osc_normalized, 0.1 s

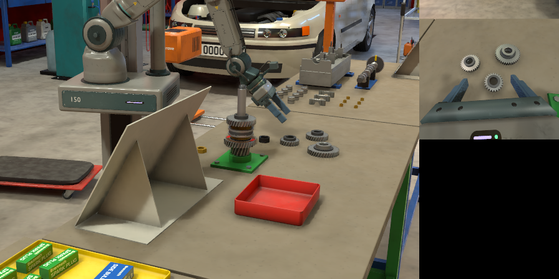R 68 609 896, 5 70 -71, 100 -8 0, 97. Base. Camera 2010 659 1420, -94 -14 -30, -15 99 1

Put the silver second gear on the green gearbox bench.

[0.082, -0.113, 0.042, 0.002, 0.000, -0.050, -0.77, 0.000, 0.000, 0.000]
